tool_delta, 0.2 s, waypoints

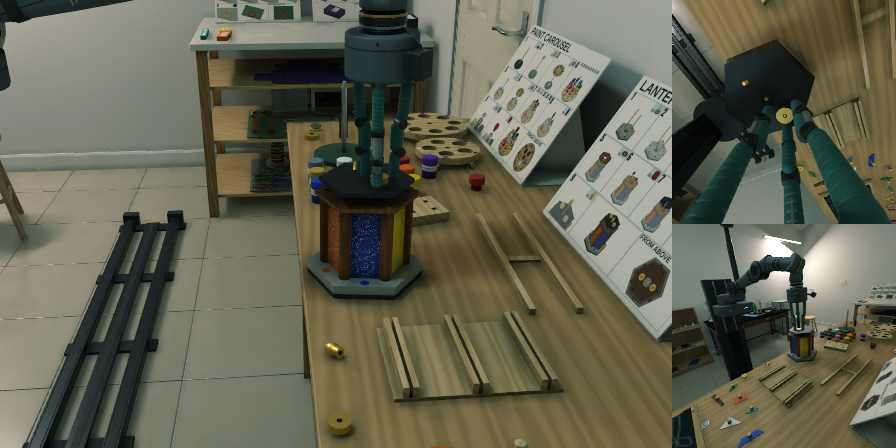R 64 351 909, 1 100 1, 93 -1 36, 32. Base. Camera 1360, 0 43 90, 100 0 0

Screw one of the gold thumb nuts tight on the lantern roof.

R499501500500501445500 B500500500
